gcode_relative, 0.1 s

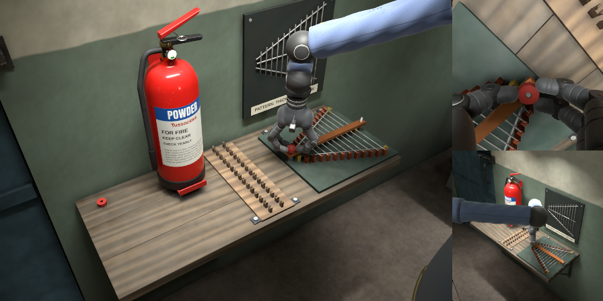R 522 -723 54, 0 0 -100, 100 9 0, 21, tips 0 -23 158, 15 20 159, -15 20 159. Base. Camera 289 333 925, 31 -71 -63, -92 -39 -2

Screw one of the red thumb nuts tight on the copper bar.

G91 G1 X0.0 Y0.0 Z0.0 A-0.2 B0.0 C-10.3 S5.7
